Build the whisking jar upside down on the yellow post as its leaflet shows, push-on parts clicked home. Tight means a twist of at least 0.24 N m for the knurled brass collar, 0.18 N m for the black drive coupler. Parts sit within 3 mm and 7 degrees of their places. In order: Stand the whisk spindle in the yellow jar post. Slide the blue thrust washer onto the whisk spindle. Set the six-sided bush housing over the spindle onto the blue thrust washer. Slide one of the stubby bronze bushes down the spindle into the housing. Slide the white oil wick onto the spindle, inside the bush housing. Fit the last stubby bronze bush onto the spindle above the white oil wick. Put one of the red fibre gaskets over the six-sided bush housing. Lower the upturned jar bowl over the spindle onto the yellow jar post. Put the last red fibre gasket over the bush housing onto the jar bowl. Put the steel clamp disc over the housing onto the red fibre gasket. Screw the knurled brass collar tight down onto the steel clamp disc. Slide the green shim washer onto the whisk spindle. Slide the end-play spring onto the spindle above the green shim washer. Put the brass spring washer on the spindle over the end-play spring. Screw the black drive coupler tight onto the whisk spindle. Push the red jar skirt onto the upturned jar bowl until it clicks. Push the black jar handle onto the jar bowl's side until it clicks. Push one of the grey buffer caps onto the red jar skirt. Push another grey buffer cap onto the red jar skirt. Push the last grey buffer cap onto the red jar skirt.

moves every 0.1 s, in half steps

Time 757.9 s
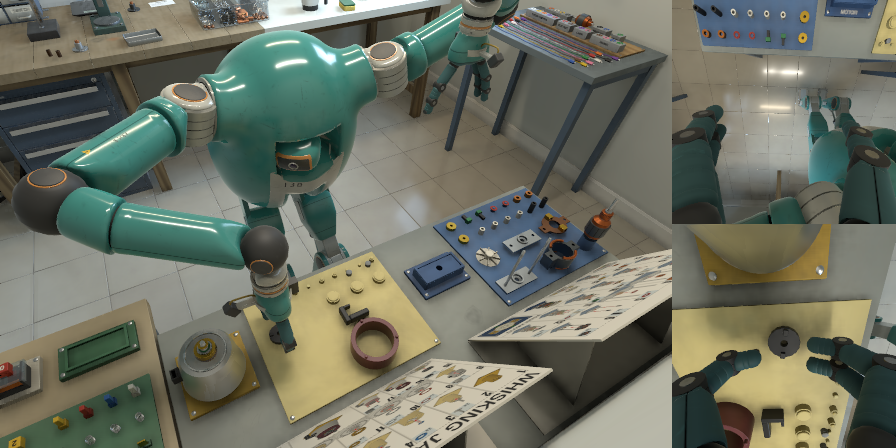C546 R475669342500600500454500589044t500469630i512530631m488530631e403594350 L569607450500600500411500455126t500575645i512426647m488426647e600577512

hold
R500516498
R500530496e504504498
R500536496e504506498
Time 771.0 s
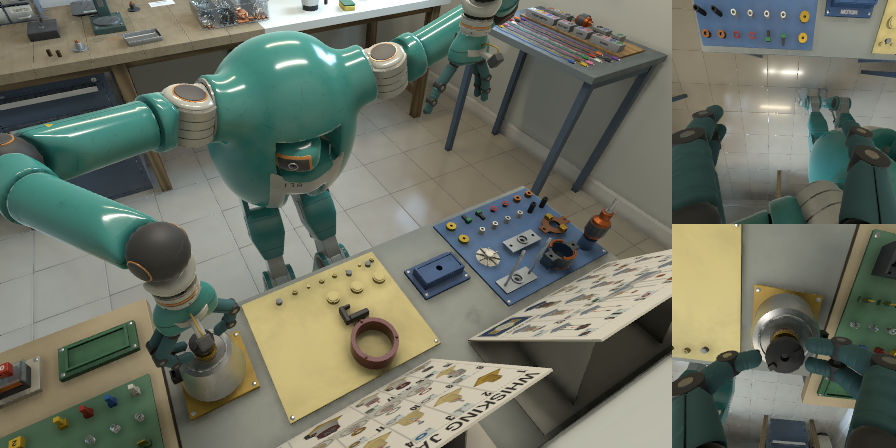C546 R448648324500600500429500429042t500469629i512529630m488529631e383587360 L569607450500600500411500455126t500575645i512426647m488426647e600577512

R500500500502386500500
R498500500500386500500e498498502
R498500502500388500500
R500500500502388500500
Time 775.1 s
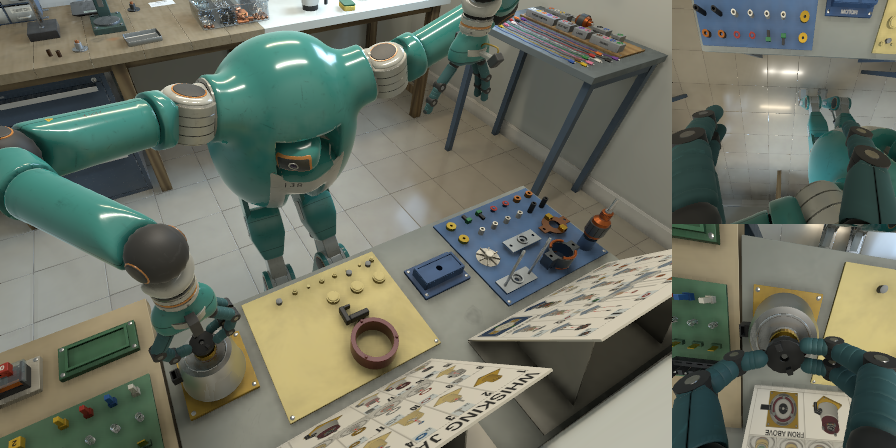C546 R447648324500600500585500552031t500475629i512523630m488524630e384585361 L569607450500600500411500455126t500575645i512426647m488426647e600577512

R500502500498612500500
R500502498500610500500
R500502498500576500500
R500502498500532500500
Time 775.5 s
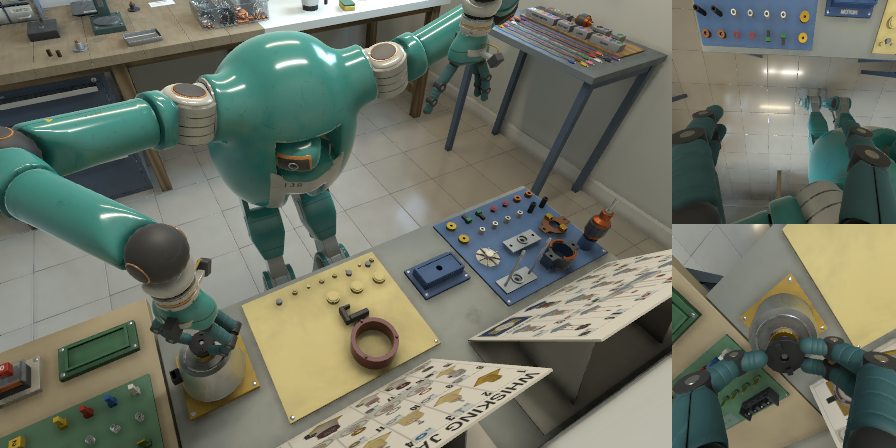C546 R447648324500600500598500483031t500475629i512523630m488524630e384585361 L569607450500600500411500455126t500575645i512426647m488426647e600577512

hold
hold
Rt500504499i500496499m500496499
Rt500501500i500499500m500499500
Rt500499500i500501500m500501500
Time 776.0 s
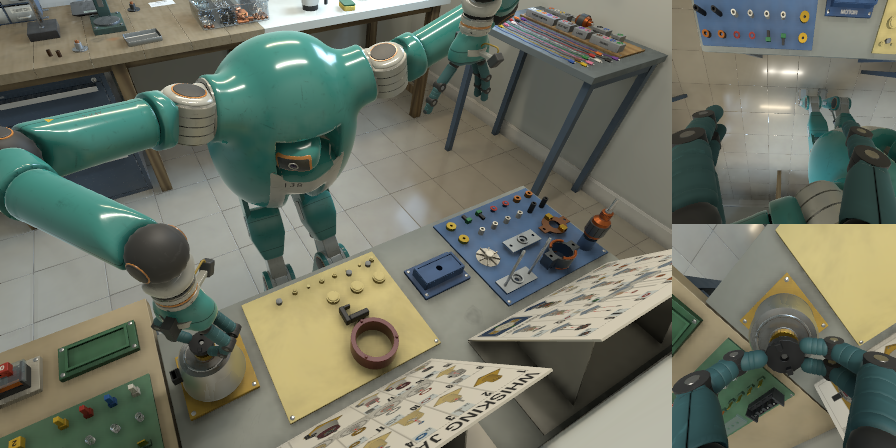C546 R447648324500600500598500479032t500475629i512523631m488524631e384585361 L569607450500600500411500455126t500575645i512426647m488426647e600577512

Rt500497500i500503500m500503500
Rt500496500i500504500m500504500
R500502500t500496500i500504500
Rt500498500
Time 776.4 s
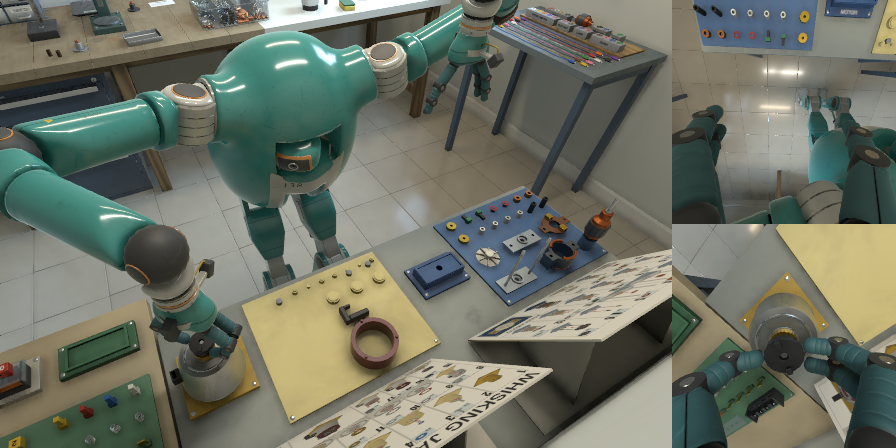C546 R447648324500600500598500480039t500471629i512527631m488528631e384585361 L569607450500600500411500455126t500575645i512426647m488426647e600577512

Rt500499500i500502500
hold
Ri500501500
R500500500500484500500t500500501
R500500500500440500500e502496500
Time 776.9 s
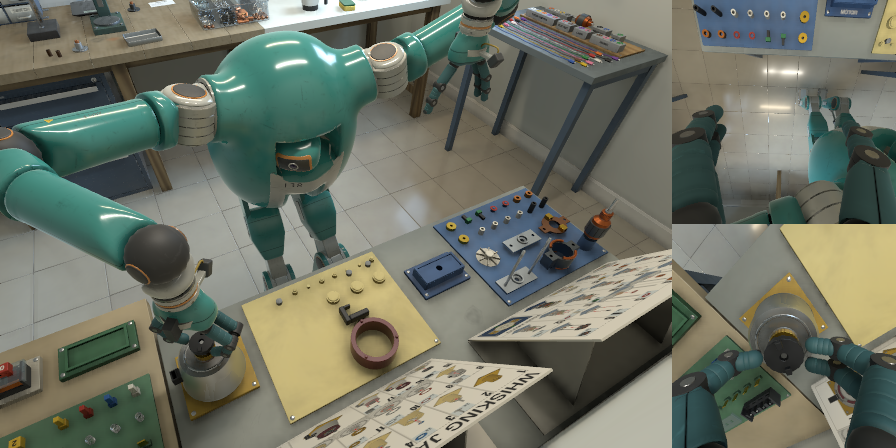C546 R447648324500600500599500490041t500470629i512528631m488529631e383585361 L569607450500600500411500455126t500575645i512426647m488426647e600577512

R500500498500404500500
R500498498500390500500
R500500500502388500500
R502500500502386500500
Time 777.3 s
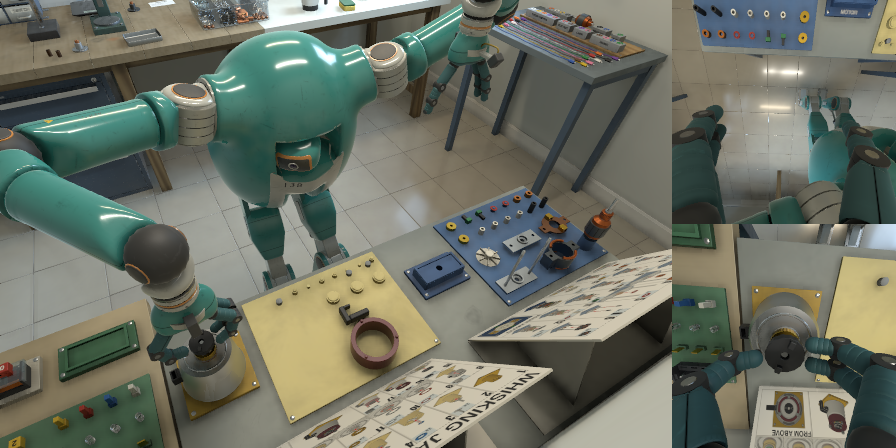C546 R447648324500600500576500565041t500470630i512529631m488529631e383585361 L569607450500600500411500455126t500575645i512426647m488426647e600577512

R502500500500386500500e502496500
R500500500500388500500
R500498500500386500500
R500500500502386500500
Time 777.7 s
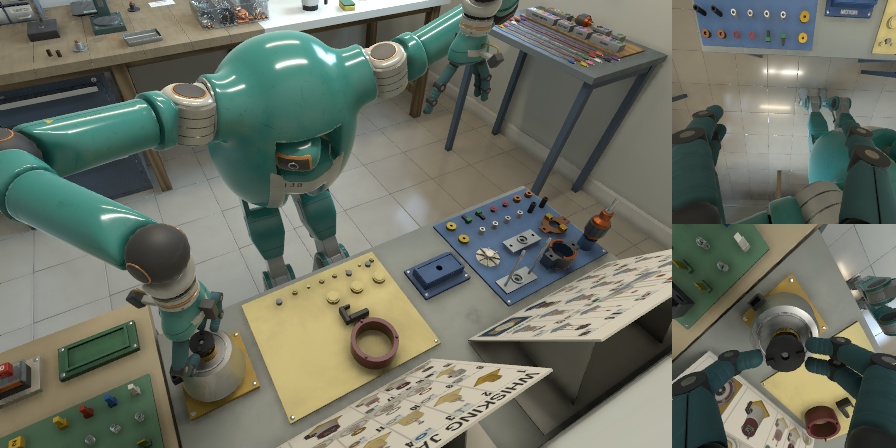C546 R447648323500600500503500600041t500470630i512529631m488529631e384585361 L569607450500600500411500455126t500575645i512426647m488426647e600577512

R502500500502388500500
R502500500500388500500
R500500500500388500500e500500500
R500500500502388500500
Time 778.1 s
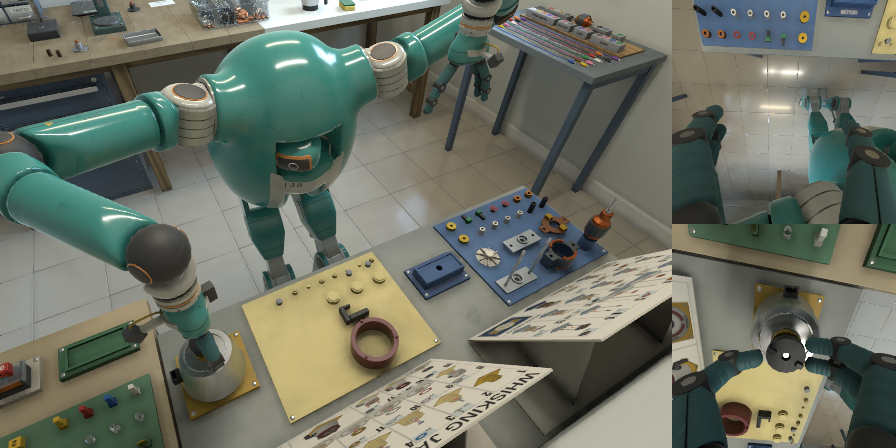C546 R448648323500600500436500577041t500470630i512529631m488529631e384586360 L569607450500600500411500455126t500575645i512426647m488426647e600577512

R500498500502388500500
R500500502500386500500
R500500502500386498500e498498502
R500500502502388500500
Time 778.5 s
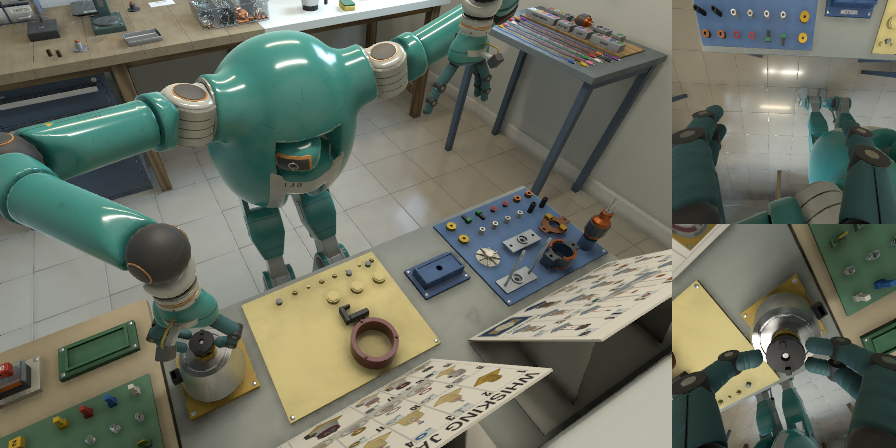C546 R448648324500600500400500494041t500470630i512529631m488529631e383587360 L569607450500600500411500455126t500575645i512426647m488426647e600577512

R500498500500388500500
R500500500500386500500
R498500500502386500500
R500500500502388500500e500500500
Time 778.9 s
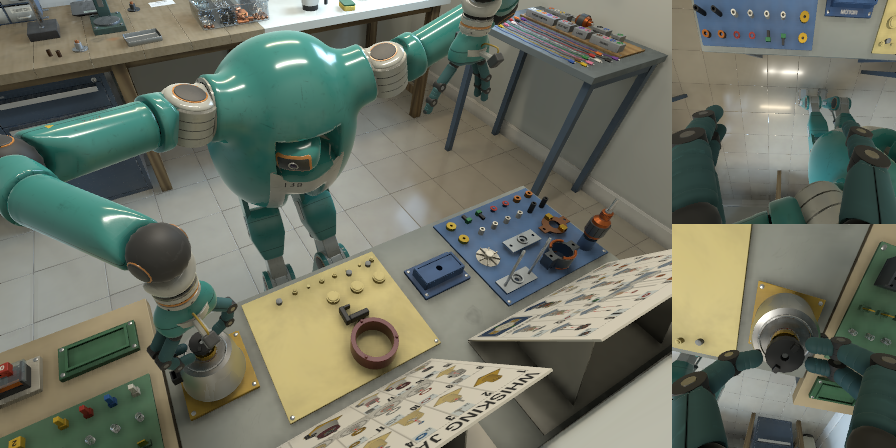C546 R447648324500600500438500422041t500470630i512529631m488529631e383588360 L569607450500600500411500455126t500575645i512426647m488426647e600577512

R500502500500388500500
R500500500500388500500
R498500500502388500500
R498500500502386500500e498498502
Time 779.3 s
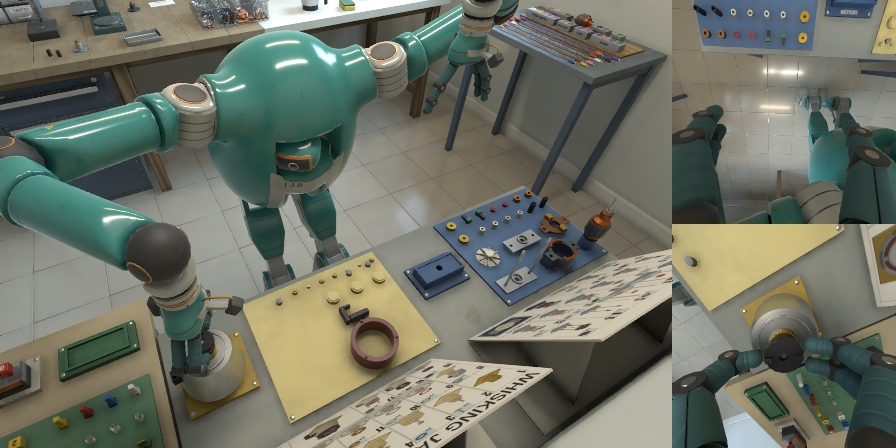C546 R447648324500600500515500401041t500470630i512529631m488529631e383588360 L569607450500600500411500455126t500575645i512426647m488426647e600577512

R498500500500386500500
R500500500500388500500
R500500500502404500500t500505500i500495500m500495500
R500500500502448500500
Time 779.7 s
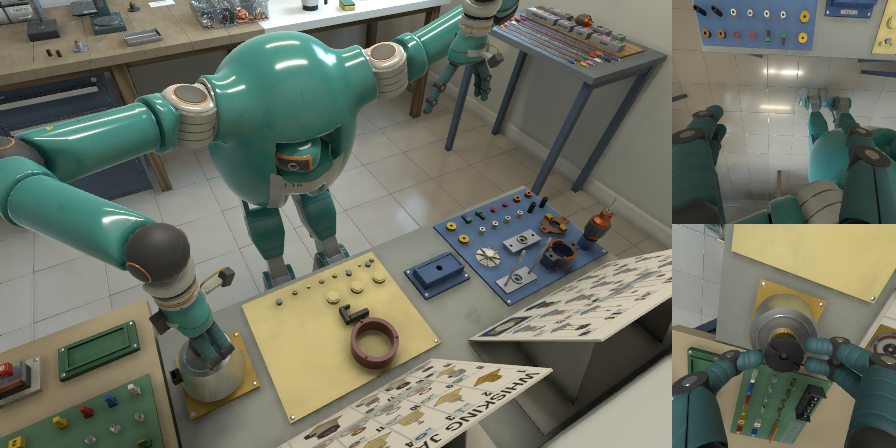C546 R447648324500600500578500437037t500472630i512527631m488527631e383589360 L569607450500600500411500455126t500575645i512426647m488426647e600577512

R500500500500484500500i500495500m500495500
Rt500498500i500495500m500495500
Ri500495500m500499500
Rt500501499i500499499m500498499
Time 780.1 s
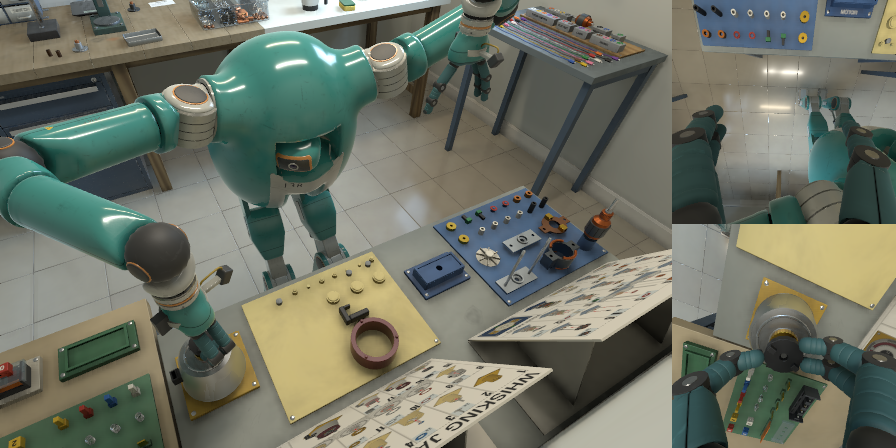C546 R447648324500600500579500439034t500472630i512522631m488523631e383589360 L569607450500600500411500455126t500575645i512426647m488426647e600577512

Rt500506497i500499498m500498498
Rt500507497i500498498m500496498
R500500500500516500500
R500502500500560500500t500506498i500495499m500494498
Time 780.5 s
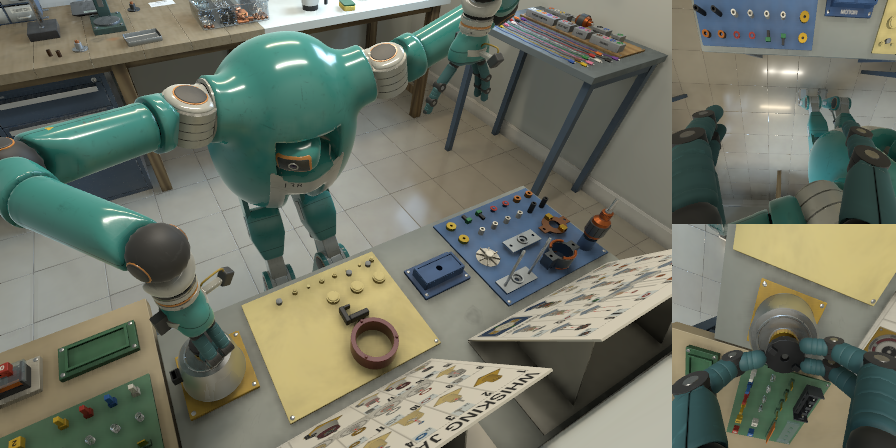C546 R447648324500600500572500431032t500474629i512523630m488523630e383589360 L569607450500600500411500455126t500575645i512426647m488426647e600577512

R500504500500596500500e500492502
R500502500500610500500
R500502500498612500500t500507498i500495499m500493498
R500502500498614500500
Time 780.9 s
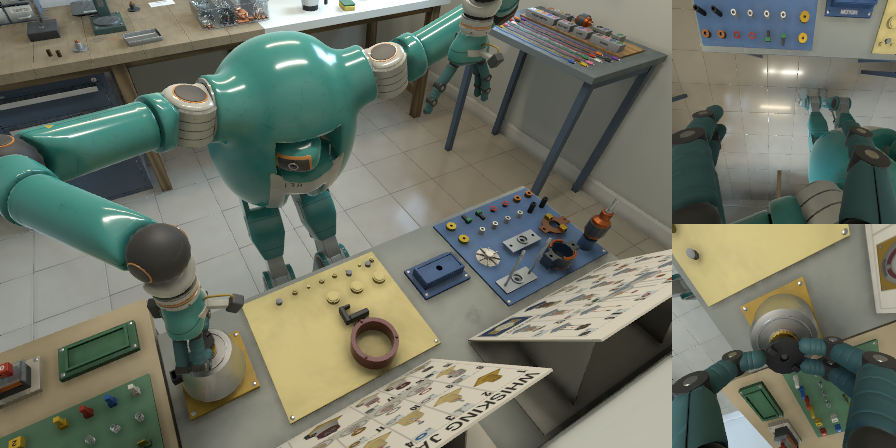C546 R447648324500600500501500400031t500474629i512522630m488523630e383588360 L569607450500600500411500455126t500575645i512426647m488426647e600577512

R500502500500614500500
R500502500500612500500
R502502500500612500500e502494500
R502502500500614500500
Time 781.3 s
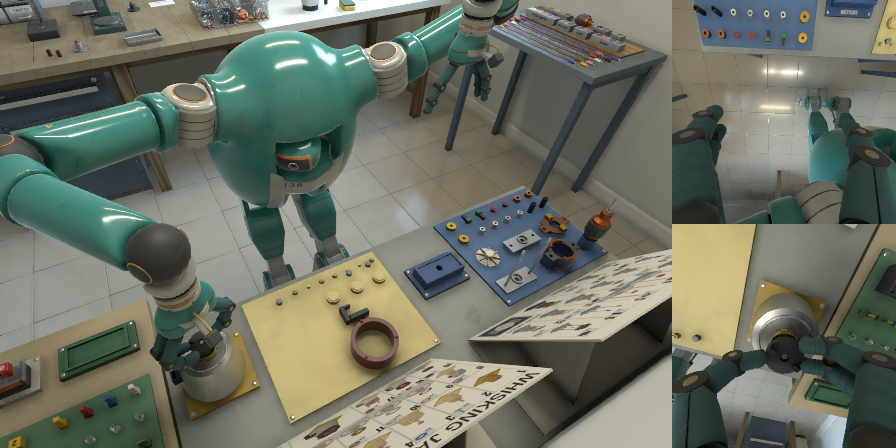C546 R447648324500600500426500432031t500474629i512522630m488523630e383588360 L569607450500600500411500455126t500575645i512426647m488426647e600577512

R502502500500614500500
R502502500500612500500
R502502500498612500500
R502502500498614500500e500492502
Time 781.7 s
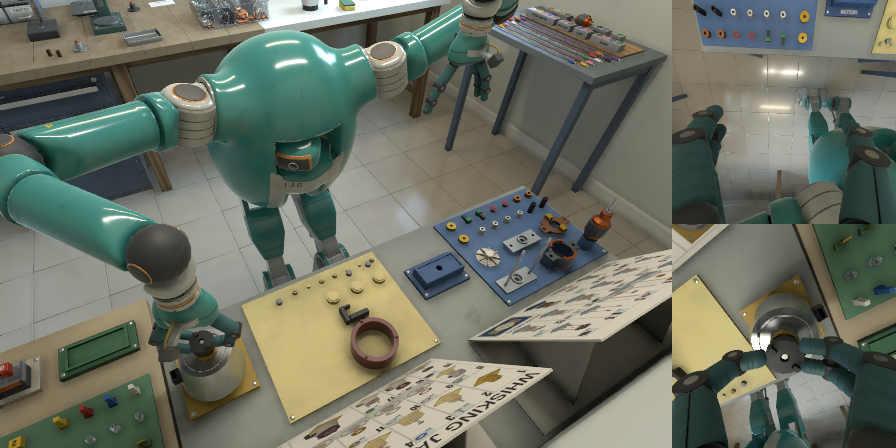C546 R447648324500600500400500498031t500474629i512522630m488523630e383587360 L569607450500600500411500455126t500575645i512426647m488426647e600577512

R502502498500614500500
R502502498500612498500
R502502500498614500500
R502502500498614500500
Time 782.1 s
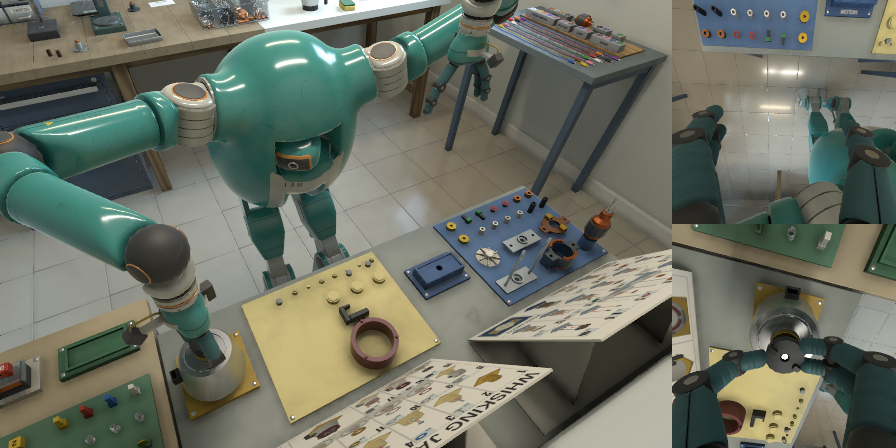C546 R447648324500600500440500580031t500475629i512522630m488523630e383586360 L569607450500600500411500455126t500575645i512426647m488426647e600577512

R502502498498612500500
R502502498498612500500e500494502
R502502498498614500500
R502502498498614498500
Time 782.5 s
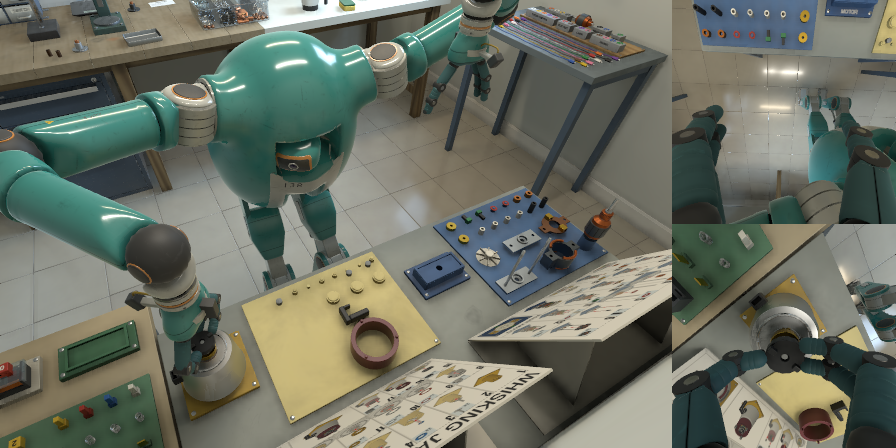C546 R447648324500600500508500600031t500474629i512522630m488523630e384586361 L569607450500600500411500455126t500575645i512426647m488426647e600577512

R500502498498614498500
R500502498500614500500e502494500
R500502498500614500500
R500502498498612500500
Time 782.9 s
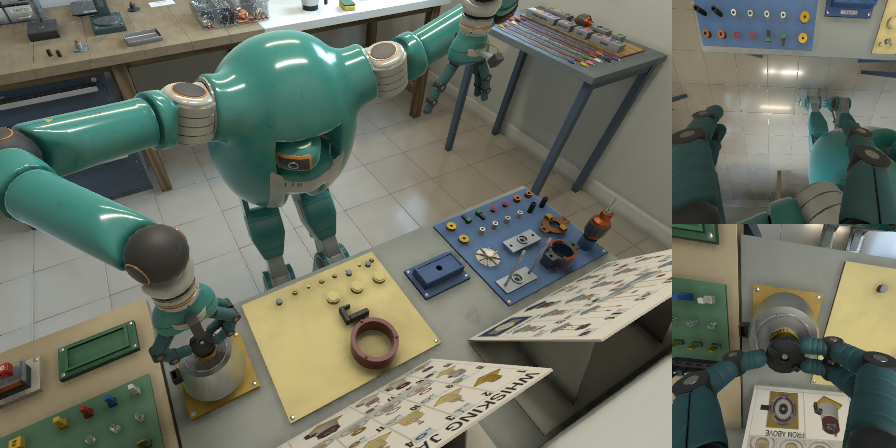C546 R447648324500600500585500552031t500474629i512522630m488523630e383585361 L569607450500600500411500455126t500575645i512426647m488426647e600577512

R500504500498612500500
R500502500500614500500
R500502498500596500500e500494502
R500502498500554502500
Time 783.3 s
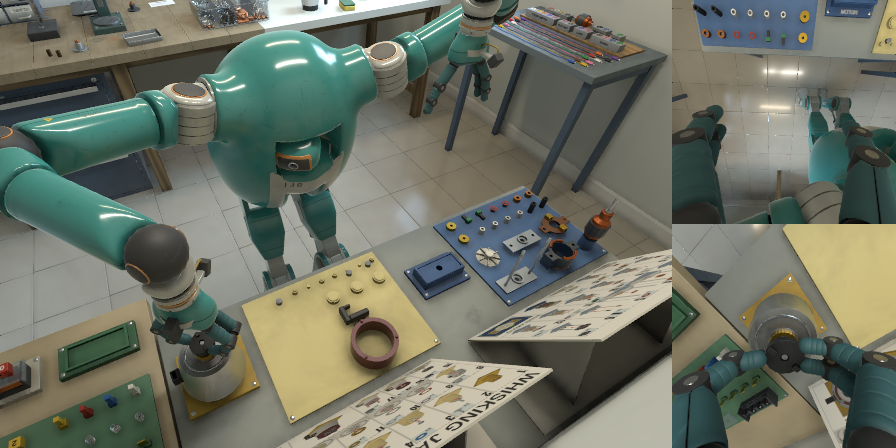C546 R447648324501600500598500482031t500474629i512522630m488523630e383585361 L569607450500600500411500455126t500575645i512426647m488426647e600577512

hold
R500502498500502500500i500494497
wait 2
Rt500504499i500496499m500496499
Rt500501500i500499500m500499500
Rt500499500i500501500m500501500
Rt500498500i500503500m500503500
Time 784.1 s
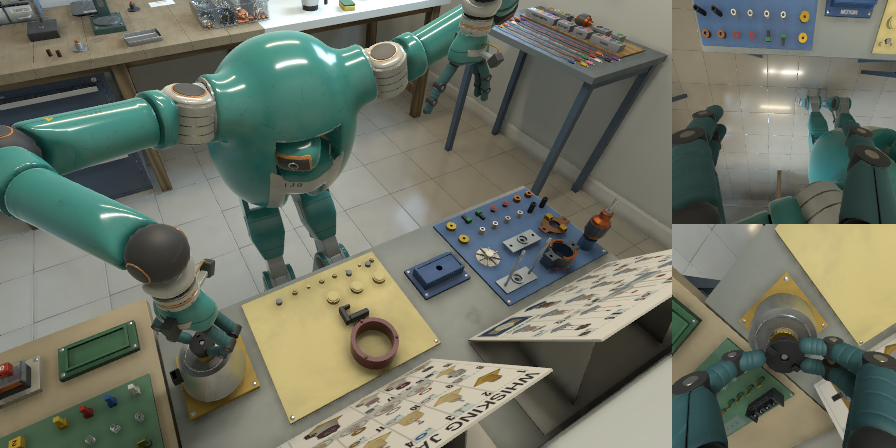C546 R447648324500600500598500479032t500474629i512522630m488523631e384584361 L569607450500600500411500455126t500575645i512426647m488426647e600577512

Rt500496500i500504500m500504500
Rt500496500i500504500m500504500
Ri500503500
Rt500499500i500503500m500502500
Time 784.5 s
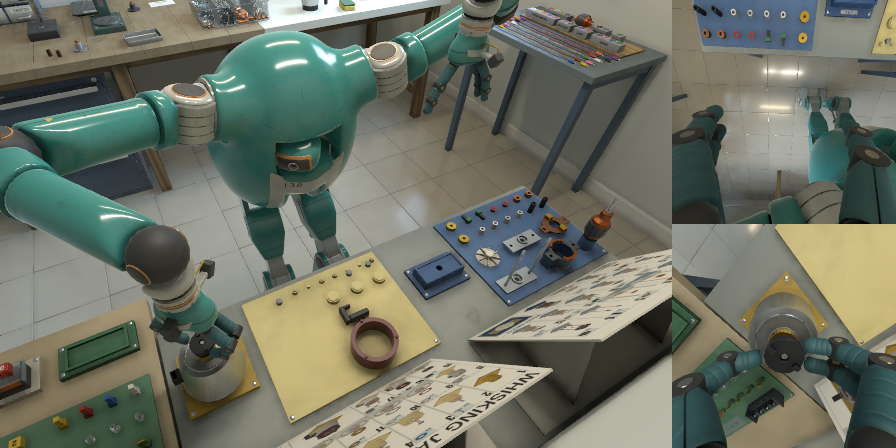C546 R447649324500600500598500479041t500469629i512527630m488528631e384584361 L569607450500600500411500455126t500575645i512426647m488426647e600577512

hold
Rt500501500
R500500500500482500500
R500500500500440500500
R500500500500404500500
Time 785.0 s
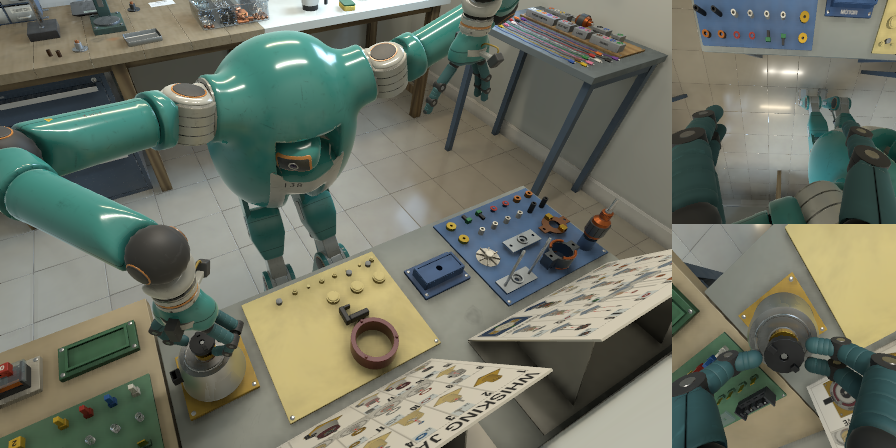C546 R447649324500600500600500499041t500470629i512529630m488528631e384585361 L569607450500600500411500455126t500575645i512426647m488426647e600577512

R498500500502390500500
R500500500502388500500
R502500500500388500500e502496500
R502498498500386500500
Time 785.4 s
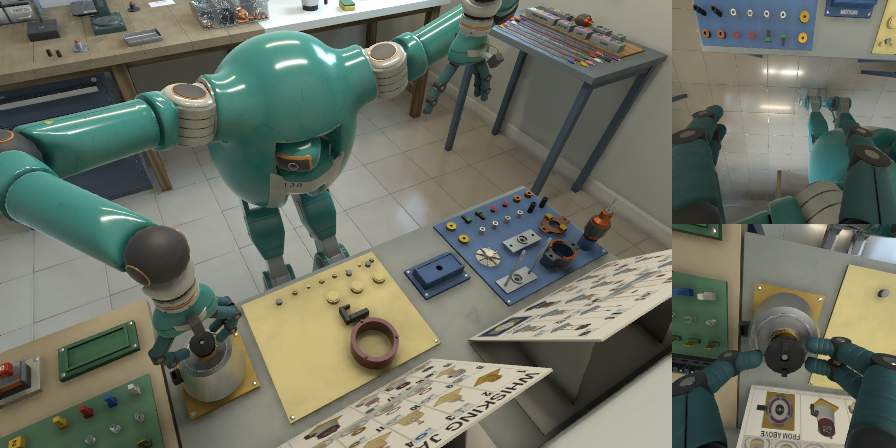C546 R447649324500600500569500572041t500470629i512529630m488528631e384585361 L569607450500600500411500455126t500575645i512426647m488426647e600577512

R500498498500388500500
R500500500502388500500
R500500500502388500500
R502500500500386500500
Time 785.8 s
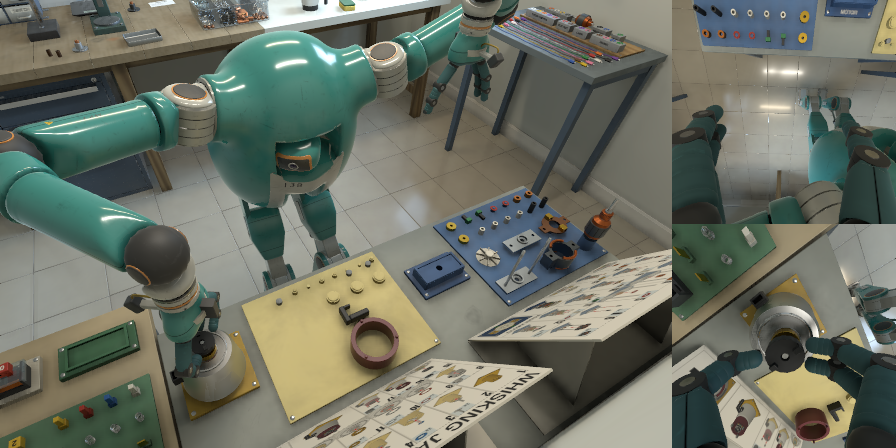C546 R447648323500600500494500600041t500470629i512529630m488528631e384586360 L569607450500600500411500455126t500575645i512426647m488426647e600577512

R502500500500386500500e500500500
R500500502500388500500
R500498500502388500500
R500500500502388500500
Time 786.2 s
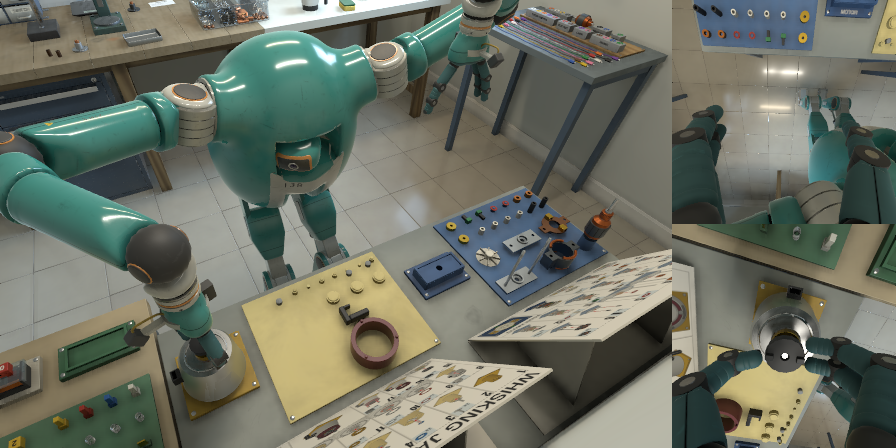C546 R448648324500600500429500570041t500470629i512529630m488528631e384587360 L569607450500600500411500455126t500575645i512426647m488426647e600577512

R502500500500388498500e500500500
R500500502500386500500
R500498502500388500500
R500502502502388500500
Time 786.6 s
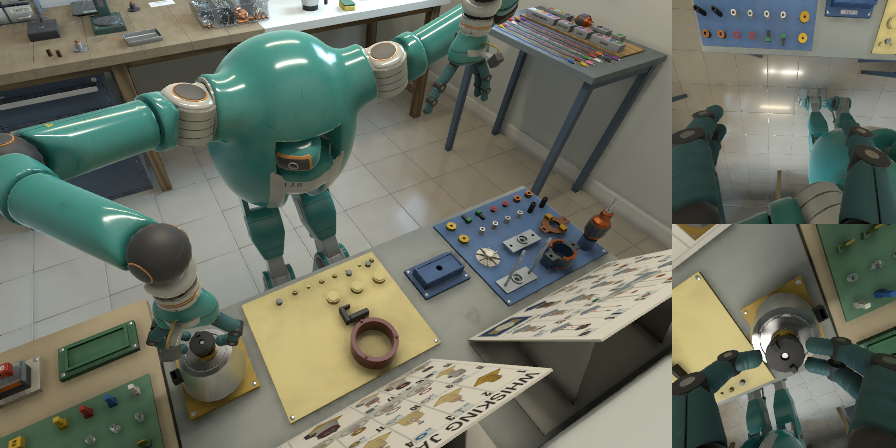C546 R448648324500600500401500485041t500470629i512529630m488528631e383587360 L569607450500600500411500455126t500575645i512426647m488426647e600577512

R500500500502386500500e500500500
R498500500500388500500
R500500500500388498500
R498502500502388500500
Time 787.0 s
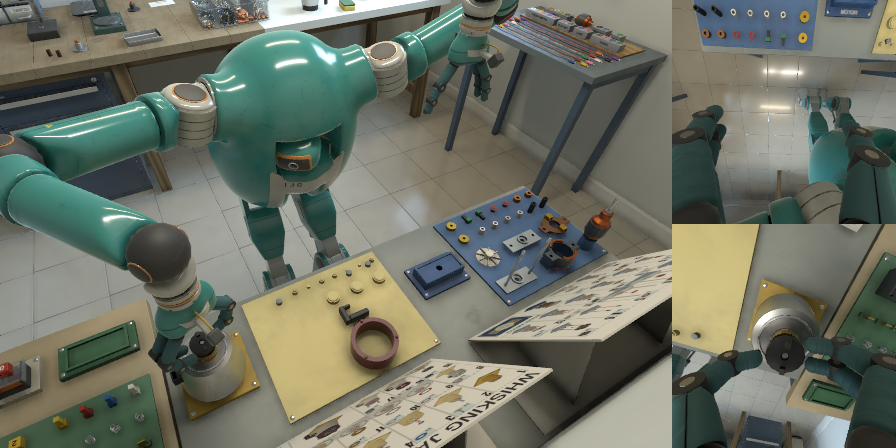C546 R448648324500600500436500423041t500470629i512529630m488528631e383588360 L569607450500600500411500455126t500575645i512426647m488426647e600577512

R498500500500386500500e498498502
R500500500500386500500
R500498500500388500500
R500500500502388500500
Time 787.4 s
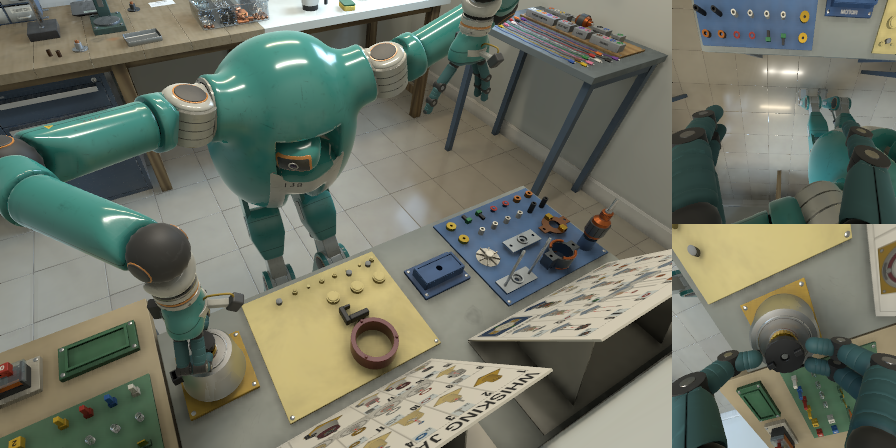C546 R447648324500600500514500401041t500470629i512529630m488528631e383588360 L569607450500600500411500455126t500575645i512426647m488426647e600577512

R498500500502388500500
R498500500500404500500t500506500i500495500m500495500e498498502
R500500500500446500500
Ri500495500m500495500
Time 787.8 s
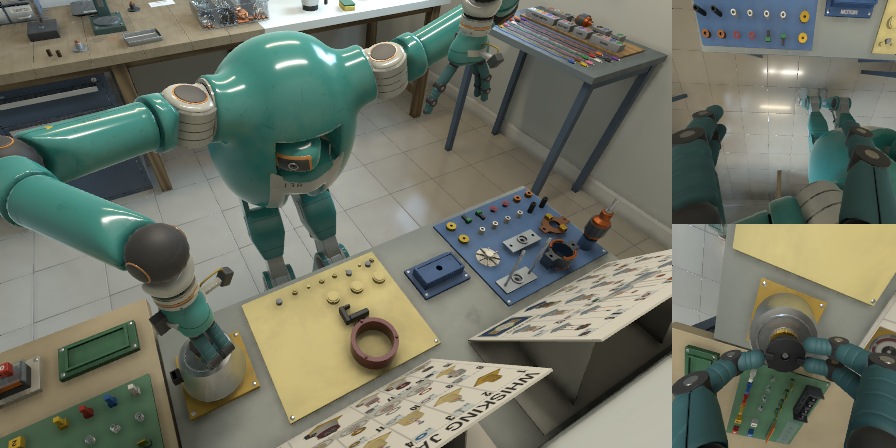C546 R447648324500600500578500437035t500474629i512526630m488525631e383588360 L569607450500600500411500455126t500575645i512426647m488426647e600577512

Rt500498500i500495500m500495500
Rt500498500i500499500m500499500
Rt500502499i500498499m500498499
Rt500506497i500497498m500497498
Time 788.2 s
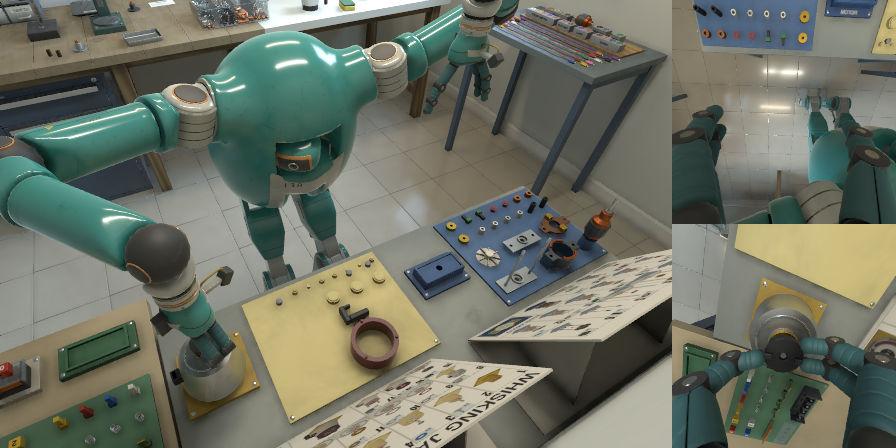C546 R447648324500600500578500437033t500473629i512524630m488523631e383588360 L569607450500600500411500455126t500575645i512426647m488426647e600577512

Rt500507497i500496498m500496498
R500502500500514500500t500508497i500494498m500494498
R500502500500548500500t500507498
R500502500500578500500
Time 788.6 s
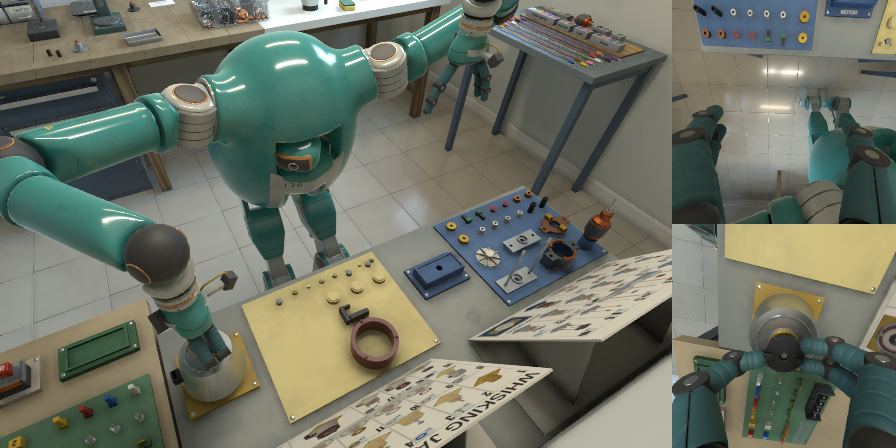C546 R447648324500600500567500426031t500475628i512523630m488523630e383588360 L569607450500600500411500455126t500575645i512426647m488426647e600577512

R500504500500590500500
R502504500498592500500
R502502500498592500500e502496500
R502502500500592500500
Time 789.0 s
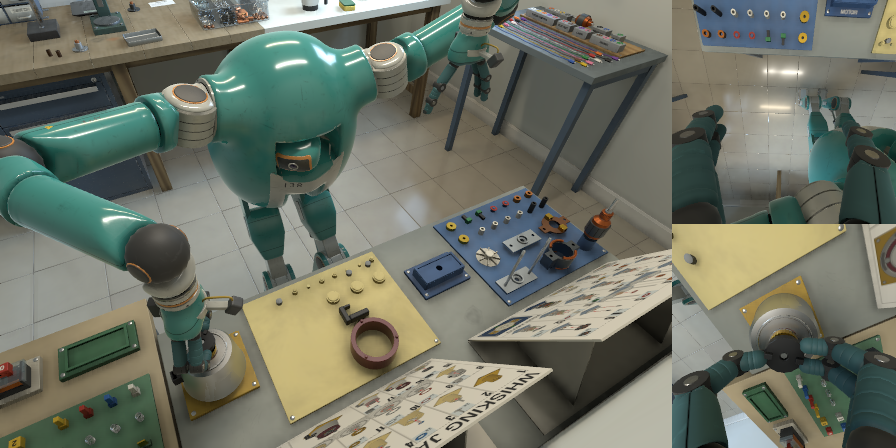C546 R447648324500600500498500400031t500475629i512523630m488522630e383588360 L569607450500600500411500455126t500575645i512426647m488426647e600577512

R502504500500592500500
R502504500500586500500
R502502500500572500500
R502502498500560500500e502494500
